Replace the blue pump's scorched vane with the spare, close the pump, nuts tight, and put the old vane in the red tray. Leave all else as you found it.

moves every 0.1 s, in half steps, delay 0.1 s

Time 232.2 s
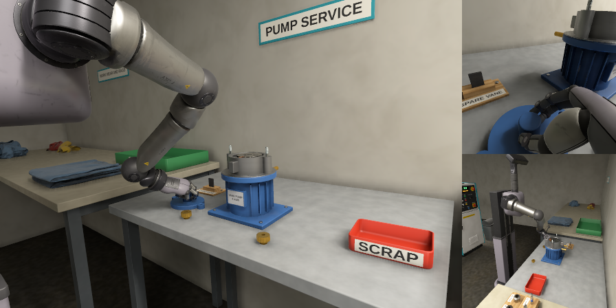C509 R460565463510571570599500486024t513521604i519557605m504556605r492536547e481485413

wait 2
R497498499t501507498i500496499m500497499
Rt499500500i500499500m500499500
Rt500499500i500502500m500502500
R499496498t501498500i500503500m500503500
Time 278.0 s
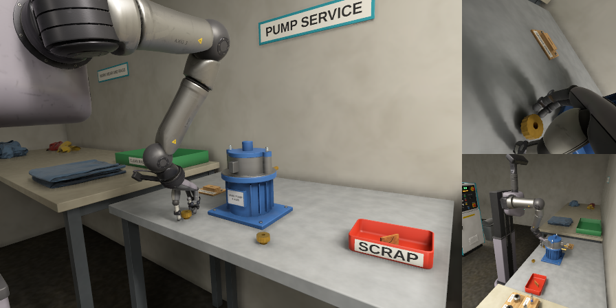C509 R464569436500600500551500586046t512510605i519569606m505568605r492534555e489461412

Ri500495500m500495500
Rt500504500i500494500m500495500
Rt500504500i500494500m500495500
Rt500504500i500494500m500495500
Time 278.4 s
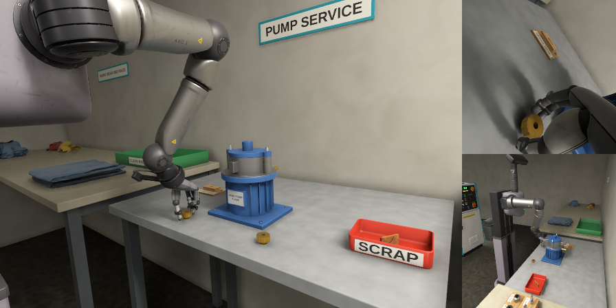C509 R464569436500600500550500586034t512516605i519561606m505561605r492534555e489461412

Rt500505500i500494500m500495500
Rt500505500i500494500m500495500
Rt500500499i500498500m500497500
Rt501509498i500496499m500497499
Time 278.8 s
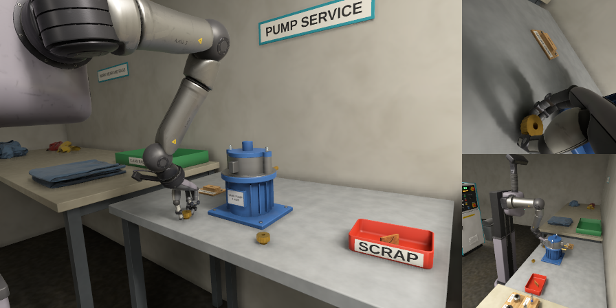C509 R464569436500600500551500586026t512518605i520556606m505557606r492534555e489461412

Rt502518495i499492497m500493497r500500497
Rt502525492i499489496m499490495
R498492501t502523493
R500478500500498500500t502523493i498488497m499489496r500500498
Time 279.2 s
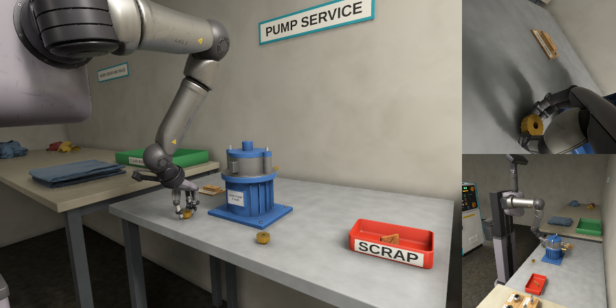C509 R464569436500600500551500586023t513520604i520555605m505556605r492534553e489461412

R503460503500496500500r500500498
R512440504500492500500r500500498
R522418510500490500500
R532396513498490501500i499488496r500500498e513388451
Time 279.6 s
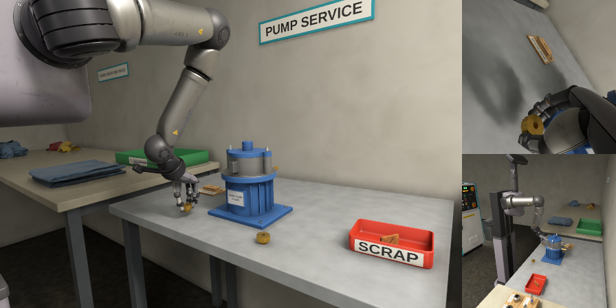C509 R465562436500600500548500588022t513521604i520555606m504556605r492534550e490455411

R542382518498490501500e508374436
R547376520500490500500e497370427
R551376521500488500500i498489496r500501498
R554380524500488500500
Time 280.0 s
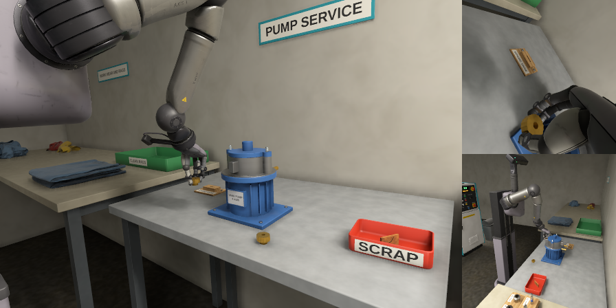C509 R471546439500600499543501590022t513520604i521554606m504556605r492534549e491435402

R561382526500488500500
R567386531500490500500
R576396534500488500500r500501499
R583410536500488500500
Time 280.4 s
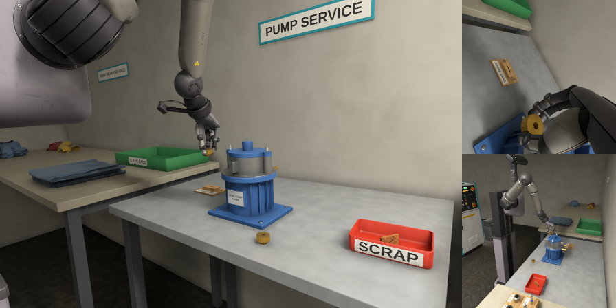C509 R482524444500600500536500593022t513520604i520554605m504556605r492535547e486417389

R581436534500488500500
R569468530
R547500520
R525520511
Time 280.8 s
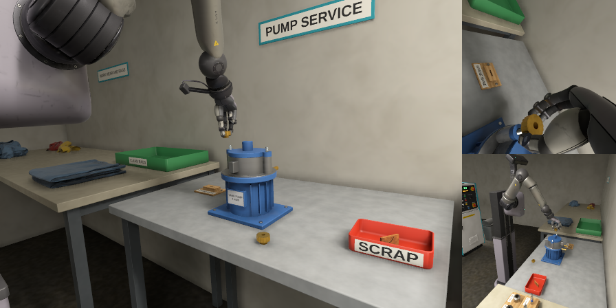C509 R494515449500600500531500595022t513520604i520554605m504556605r492536546e483411383

R508524504
R501516502
hold
hold
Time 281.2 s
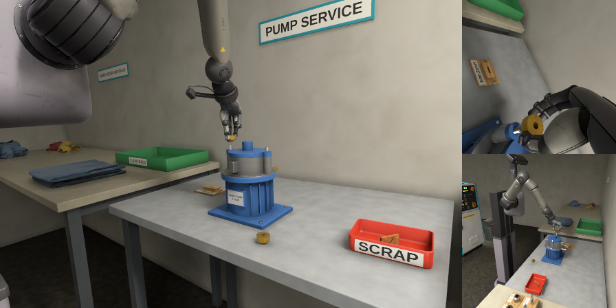C509 R497518450500600499531501595022t513520604i520554605m504556605r492536546e486414384

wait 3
R497500499
R495504497502500499500
R495506497
R497508497
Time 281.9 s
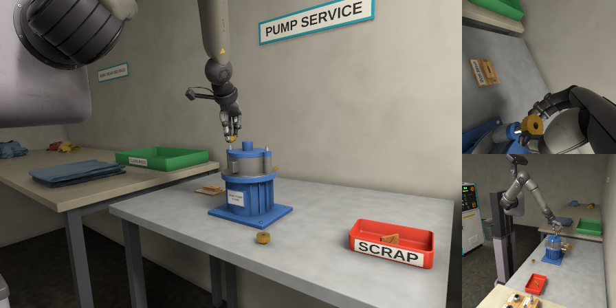C509 R497519450500600500531500595022t513520604i520554605m504556605r492536546e487414384

R497510499
R498512501t501523493i498488496m501490496
R498514501
R498514501
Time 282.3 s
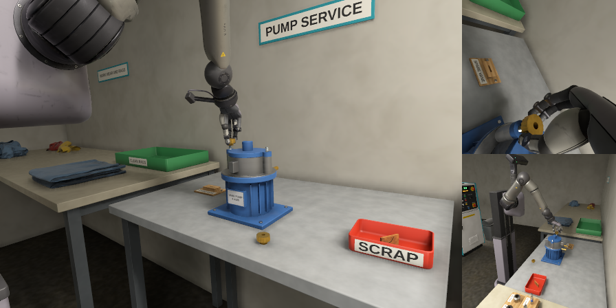C509 R497521450500600500531500595022t512520604i520554605m505556605r492536546e489416384

hold
hold
hold
R500500500500516500500
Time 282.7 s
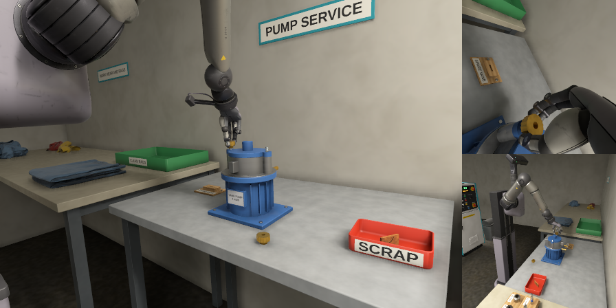C509 R497522450500600500531500595022t512521604i521554605m506556605r492536546e490417385

R500500500500536500500
R500500500499562498500t502524492m499489495e438480554
R500500500499584498500
R500500500499598498500
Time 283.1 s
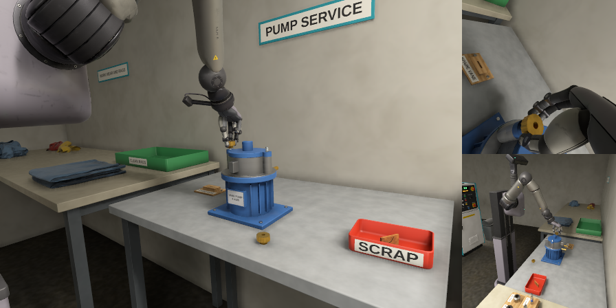C509 R497522450500600500551500586022t512521604i521554605m506556605r492536546e485416389

R500500500502604499500e369494587
R503498501504612499500e421510562
R503498501502624499500e481528540
R502500499500638500500
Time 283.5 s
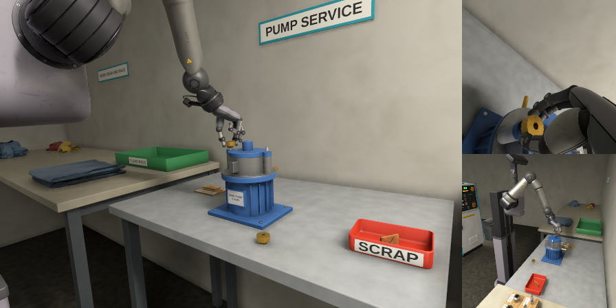C509 R497522450501600501591498542022t511520604i520553605m505556605r492536546e467414402

R501500497499646503500t505525492
R499500496499650503500
R497500497501652504500
R497500497501652504500e546578531
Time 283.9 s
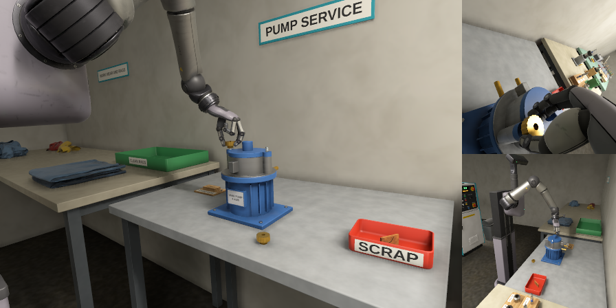C509 R498522450501600501592499461022t511520604i520553605m505555605r492536546e469422408

R497500499501652502500
R496500499501652502500e565586512
R496500499501650502500t506525492i497488496e577586496
R496500499501650502500e587584478
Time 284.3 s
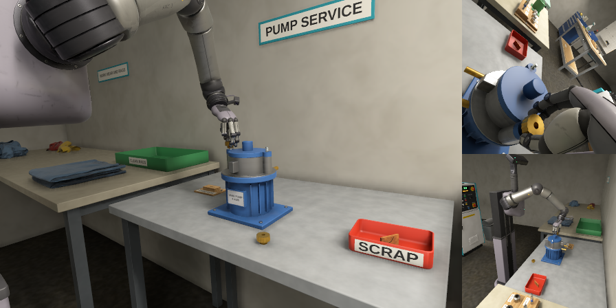C509 R498522450501600501540500408022t511521604i521554605m505556605r492536546e477434412

R497500499501650502500e591578462
R497502499500652500500t502523492i498485495e594572442
R497502497500652500500e598562421
R497502497500652500500e598554400
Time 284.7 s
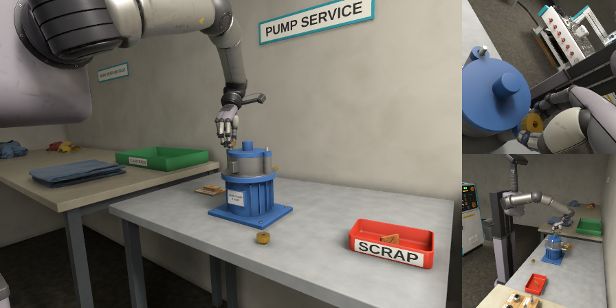C509 R497523450501600501447501415022t515521604i520556606m505555605r492536546e491447408

R497500497500652500500e591542386
R497500499501652502500t499524492m500490497
R497500499501654502500e566512367
R497500499502654499500
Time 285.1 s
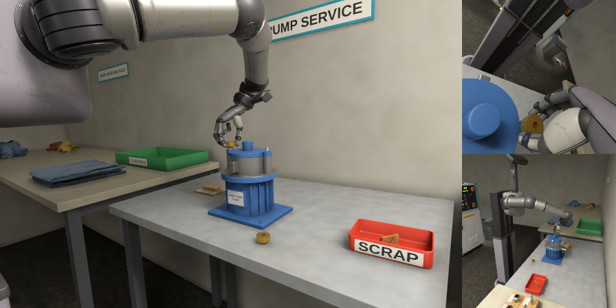C509 R497523449501600500403501475022t514520604i520554605m505555604r492536546e506454391

R496502501502654499500
R496502501502646499500
R498502501504628501500
R498500501504600501500
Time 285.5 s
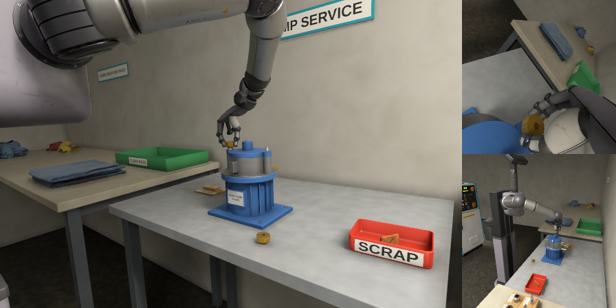C509 R497523449501600499418502557022t511520604i520554605m505556605r492536546e512450371

R497500499504562501500t505524492i498488496m500489496
hold
hold
R499502498500504500500
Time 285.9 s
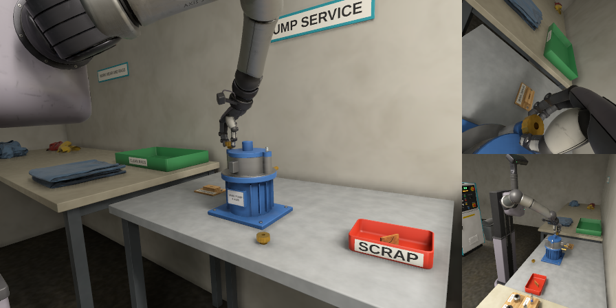C509 R497522450500600500451500587022t511521604i520554605m506556605r492536546e511442366

hold
hold
R500502500499496498500t505522493m500490496
R500502500499492498500t502510498i499495499m500495499
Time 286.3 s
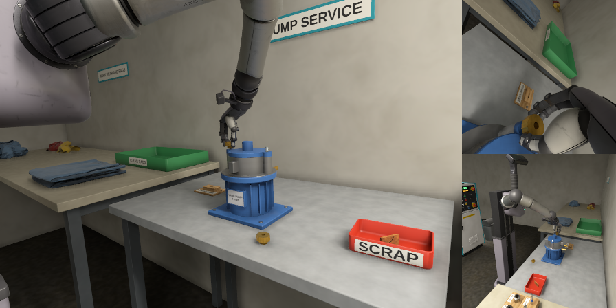C509 R497522450500600500452500588022t511521604i520554605m506556605r492536546e511442366

R500502500499472498500t500499500i500501500m500501500
R500502500500450500500t499498500i500502500m500502500
R500502500500414500500t499497500i500503500m500503500
R500500500500384500500t499497500i500503500m500503500
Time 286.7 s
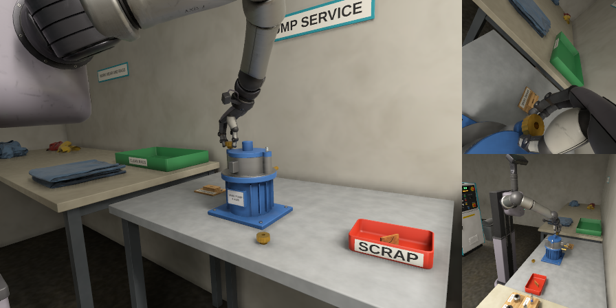C509 R497523450500600499437501578027t512518605i520557606m506558605r492536546e512445367

R498498501502364499500t500495500i500507500m500506500r500499503
R496496501501358502500t501497500i499507500r500498505
R494496500501356502500i499505500m500503500r500498506
R496496499499354503500t501500500i500501500r500499505
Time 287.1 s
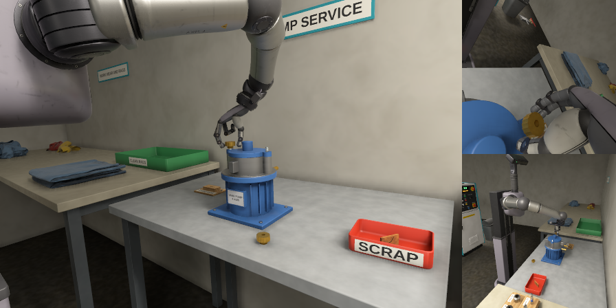C509 R498523450501600500403501524036t511515605i520563606m506564606r492535549e511455378

R496496499499354503500r500500504
R496494499498354501500
R497496499498356501500
R497496499499356498500r500500501
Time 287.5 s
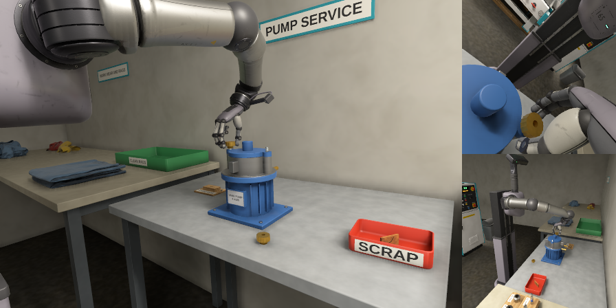C509 R497523450500600501423501436038t512515605i520564606m506564606r492534555e503458396

R497496499499356498500e461472547
R497496499499354498500
R499496498497354499500e477448514
R499498498498354501500
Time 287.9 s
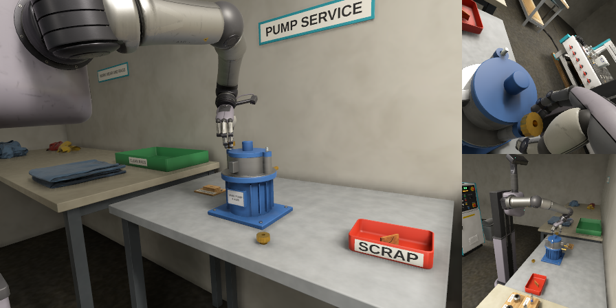C509 R497523450501600501495501400037t512515605i520564606m506564606r492534555e497455404

R499498498498356501500
R499498498498356501500
R499496498498356501500
R497498499497356499500
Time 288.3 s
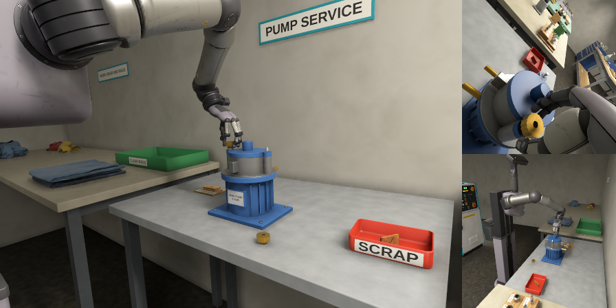C509 R498523450500600501571500430037t512515605i520564606m506564606r492534555e496446402

R497498499498356501500
R497498499498356501500
R497498499498356501500
R496498499500356500500
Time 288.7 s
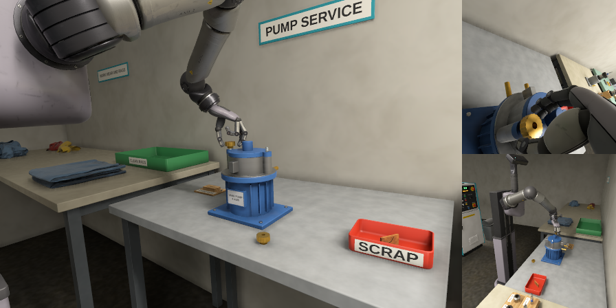C509 R498522450500600500600500505037t512515605i520564606m506564606r492534555e500438393

R496498499500356500500
R494498500500358500500e535498396
R496498499500372500500
R496498501500396500500
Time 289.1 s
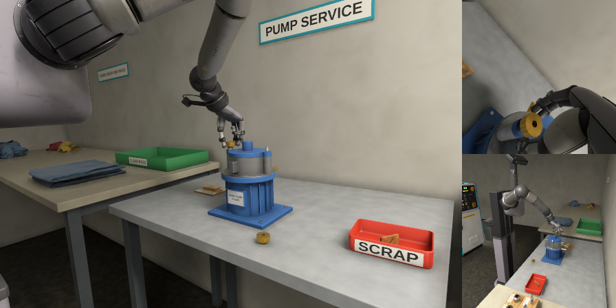C509 R498522450500600500564500576037t512515605i520564606m506564606r492534555e506435376

R498496501502432499500
hold
hold
hold
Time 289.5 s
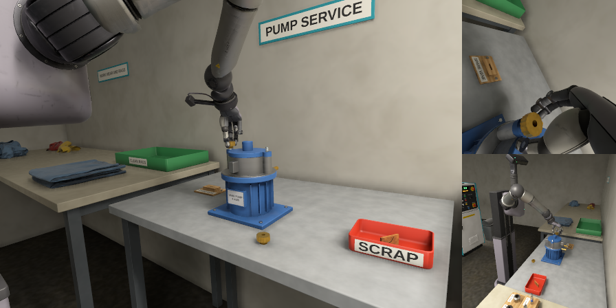C509 R497522450500600500531500595037t512515605i520564606m506564606r492534555e508434369

hold
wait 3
R494500502
hold
hold
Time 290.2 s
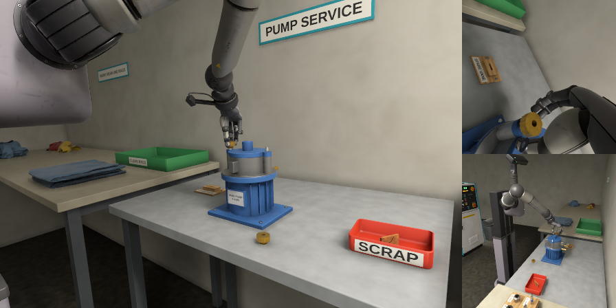C509 R498522450500600501531499595037t512515605i520564606m506564606r492534555e508434369

hold
hold
Rt500505500i500494500m499494500
R498498501500502500500
Rt500505500i500494500m500494500
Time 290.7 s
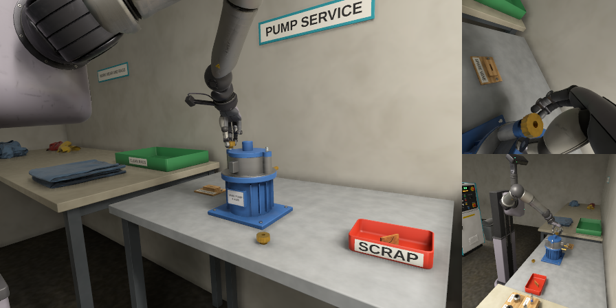C509 R497522450500600501531499595035t512515605i520563606m506563606r492534555e508434369

R498498501500504500500t500505500i500493500m500494500
Rt500504500i500493500m500497500
R496498501500504500500i499497499m500497499
R496500499498506501500t501513497i499494498m500494497r500500498
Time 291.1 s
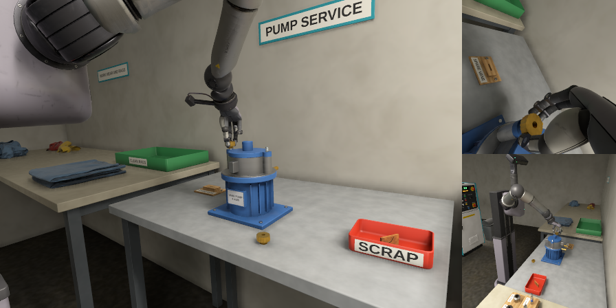C509 R497522450500600501533499595025t512520605i521556606m505557606r492534555e508435369

R496500499500512500500t502522493i498490496m500490495
R497498499500534500500t503524491i498488496m500488495r500500497
R498498501499562498500t503524491i498486495m499487495
R498498501499598498500i498486496r500500498e490508558
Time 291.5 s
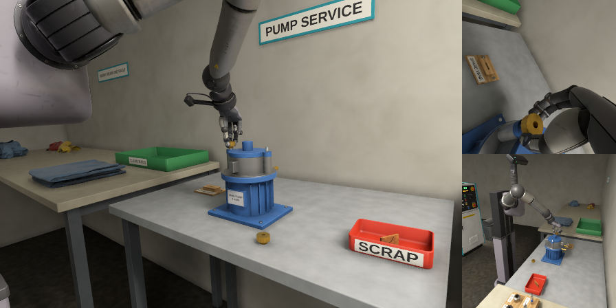C509 R497522450500600500540500592022t512522604i520556605m506557605r492534553e508435370

R498498501499626498500r500500498
R498498501501644497500r500500498
R497496499501652497500
R497496499501654497500t504524492r500500498
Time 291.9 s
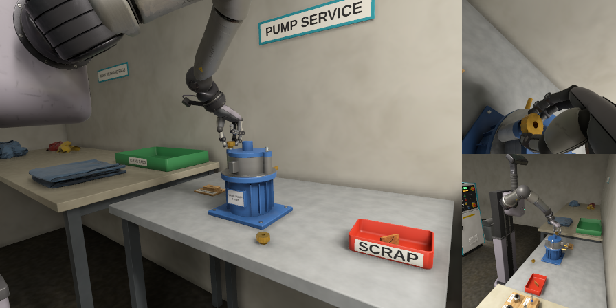C509 R497522450500600500587501550022t512521604i521555605m504556605r492534551e505436382

R496496499501656497500
R495496497501656497500
R495496497499654498500t504525491r500501498
R494496500500654500500
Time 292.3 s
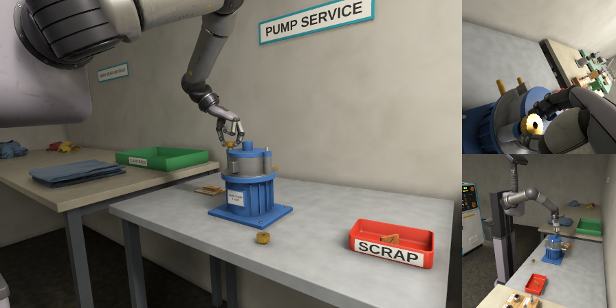C509 R498522450500600501593500464022t512521604i521555606m504556605r492534549e498441397

R494496500500654500500
R494496500500654500500
R494496500500654500500t504524492r500501499
R494496500500654500500
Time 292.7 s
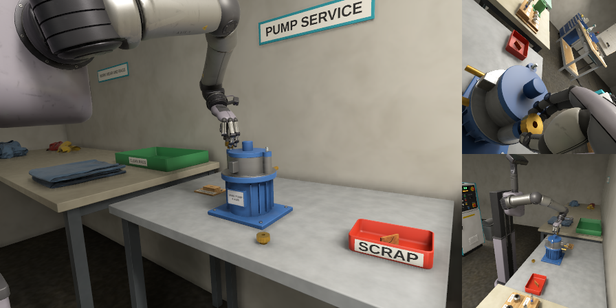C509 R498522450500600500530500405022t512522604i521555606m504556605r492535547e495449405

R494498500502654499500
R494498500500654500500
R496498499500656500500
R496498499500656500500t501525491i497486495m501490496
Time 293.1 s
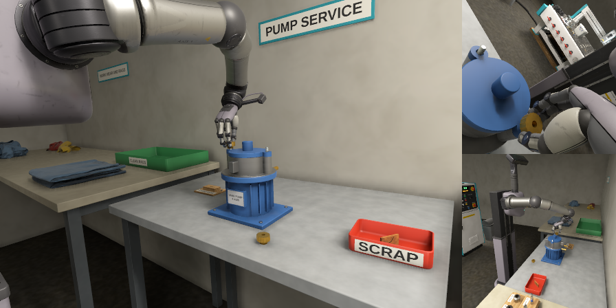C509 R497523450500600501446501416022t514521604i521555606m504555605r492536546e498455402

R496498499500656500500
R496498499500656500500e556482383
R496498499500656500500e551488372
R496498501500656500500
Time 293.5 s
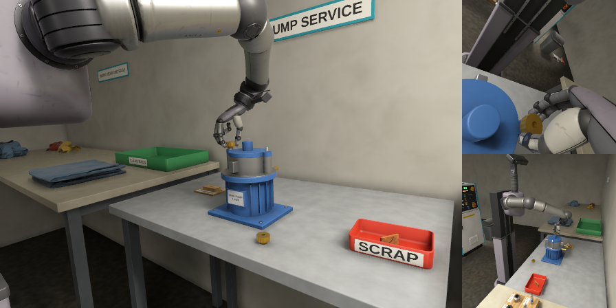C509 R497523450501600501401501490022t513521604i520555605m506555605r492536546e508454387

R496498501501652502500
R496498501503634501500
R496498501503608501500
R496498501503570501500
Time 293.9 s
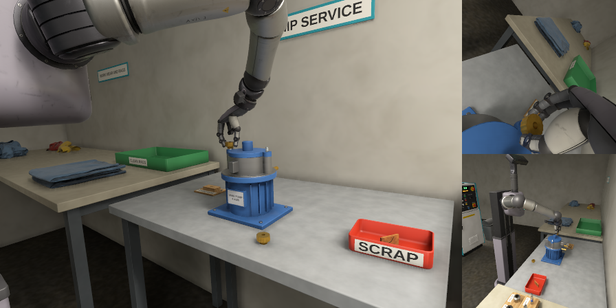C509 R497523450501600499428501569022t511521604i520554605m506556605r492536546e513449369

hold
hold
Rt506525491i498488496m499489496
hold
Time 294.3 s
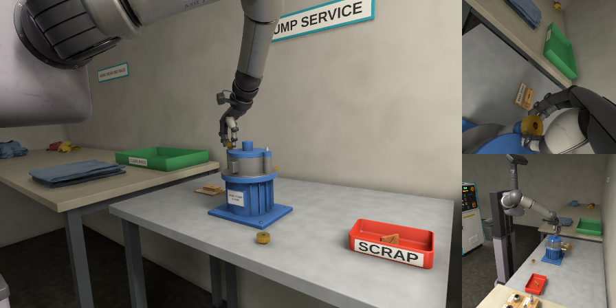C509 R497522450500600500451500587022t510521604i520554605m506556605r492536546e512443366

hold
R496498501499496498500t503513497i499494498m500494498
R496498501499492498500t499500500i499500500m501500500
R496498501500472500500t500499500i500502500m501502500
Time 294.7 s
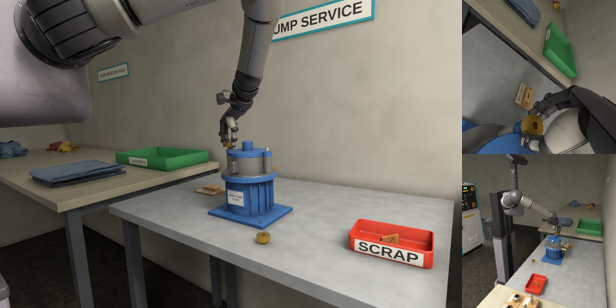C509 R497522450500600500452500588022t510521604i521554605m505556605r492536546e511443366

R497498499500448500500t500498500i500503500m500503500
R498498501500414500500t500498500i500504500m500504500
R498498501500386500500t500495500i500507500m500506500r500499502
R497498503500366500500t501496500r500498505
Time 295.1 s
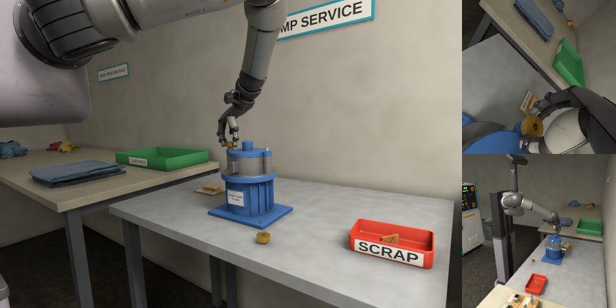C509 R497522450500600500437500578028t510518605i520557605m506558605r492536546e513448367

R496498501500358500500t502498500i500504500r500498505
R496498501501354502500t502500500r500499505
R496498499499354503500r500500504
R496498499498354501500t501501500r500500503
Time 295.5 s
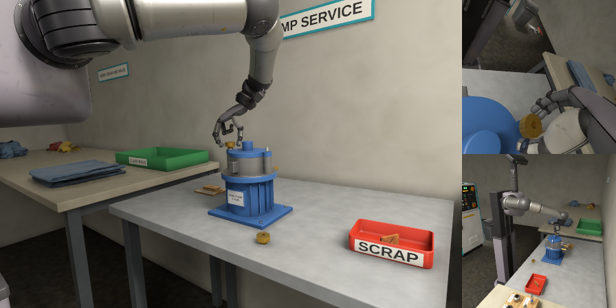C509 R497523450501600501400501504037t512514605i520563605m506564605r492534552e510456383

R496496499498354501500r500500502
R497496499497354499500
R497496499497356499500r500500501
R499496498499356498500e460468545
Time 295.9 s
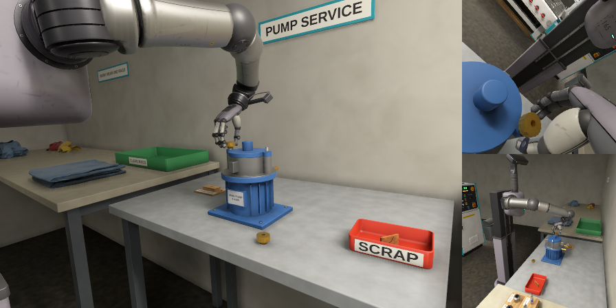C509 R497523450500600501430501428036t512515605i520563605m506564605r492534555e501458399

R497496499500356500500
R499498498498354501500
R499498498497354499500
R499498498497356499500
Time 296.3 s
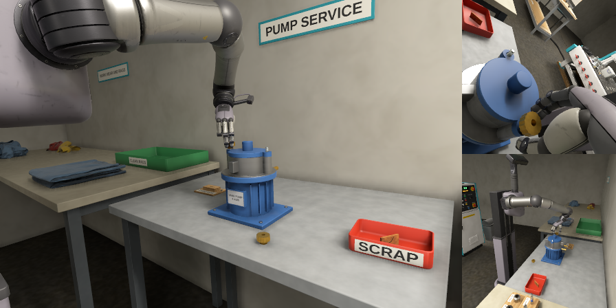C509 R497522450500600501506501400036t512515605i520563605m506564605r492534555e496453405

R499498498498356501500
R499498498498356501500
R497498499498356501500
R497498499500356500500
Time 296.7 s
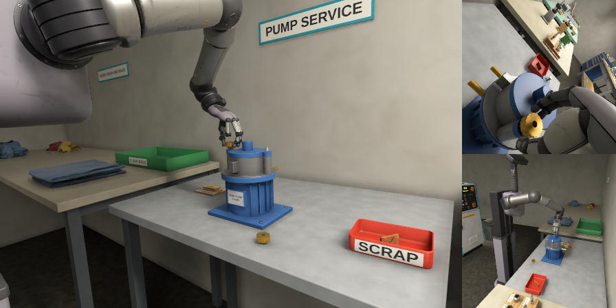C509 R497522450500600500578500437036t512515605i520563605m506564605r492534555e497445401

R497498499500356500500
R496498499500356500500
R496498499498354501500
R496500499498354501500
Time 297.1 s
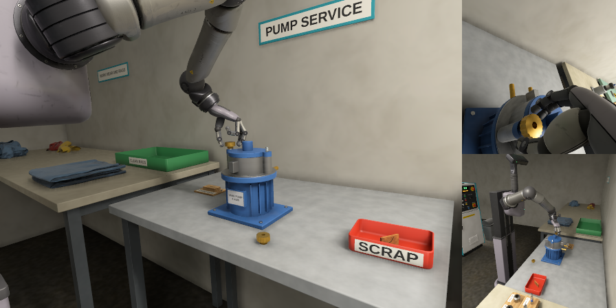C509 R498522450500600500600500505036t512515605i520563605m506564605r492534555e502438389

R496500499500358500500
R496498499500374500500
R496496501502396499500
R496496501502432499500
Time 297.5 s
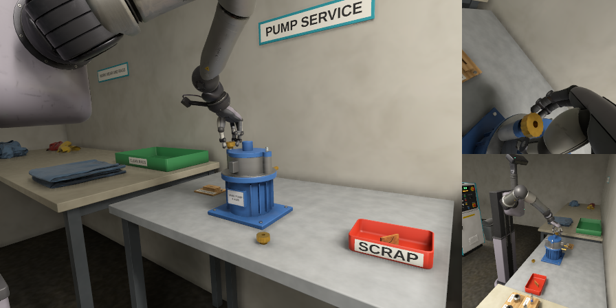C509 R497523450500600500557500582036t512515605i520563605m506564605r492534555e508436373

hold
hold
hold
hold
